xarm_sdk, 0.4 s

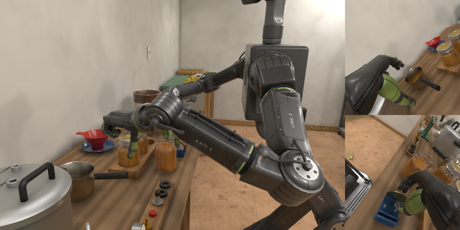R 361 -64 63, -17 0 -99, 0 100 0, 28, tips 15 25 124, 23 68 125, 6 68 125, -10 40 66, -22 39 59. L 443 363 227, 40 -24 -88, -77 43 -47, 87, tips 15 4 125, 24 -98 126, 6 -98 126, -10 -40 66, -21 -39 60. Base. Camera 166 1009 500, 19 -94 -27, -98 -20 1
right.set_servo_cartesian([361.0, -64.0, 62.5, 179.9, -9.9, 179.8])
right.set_gripper_position(245)
right.move_thumb(14.8, 25.4, 124.3)
right.move_index(23.4, 68.0, 125.2)
right.move_middle(6.1, 68.3, 125.4)
right.move_ring(-9.8, 40.3, 65.8)
right.move_little(-21.6, 38.9, 59.4)
left.set_servo_cartesian([443.1, 363.5, 227.1, -152.1, -0.9, -119.7])
left.set_gripper_position(769)
left.move_thumb(15.5, 4.3, 124.7)
left.move_index(24.1, -97.5, 125.8)
left.move_middle(6.5, -97.6, 125.6)
left.move_ring(-9.9, -40.4, 65.8)
left.move_little(-21.0, -38.8, 59.8)
base.move(0.0, 0.0, 0.0)

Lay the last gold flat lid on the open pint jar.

right.set_servo_cartesian([361.0, -64.5, 62.6, 180.0, -9.9, 179.8])
right.set_gripper_position(186)
right.move_thumb(14.8, 30.4, 124.3)
right.move_index(23.4, 64.0, 125.2)
right.move_middle(6.1, 63.3, 125.4)
right.move_ring(-9.9, 40.5, 66.6)
right.move_little(-21.4, 38.9, 59.5)
left.set_servo_cartesian([443.0, 363.5, 227.2, -152.1, -0.8, -119.7])
left.set_gripper_position(770)
left.move_thumb(15.3, 4.3, 124.7)
left.move_index(24.1, -97.6, 125.8)
left.move_middle(5.6, -97.5, 125.3)
left.move_ring(-10.0, -40.2, 64.9)
left.move_little(-20.8, -38.7, 59.8)
base.move(0.1, 0.0, 0.0)
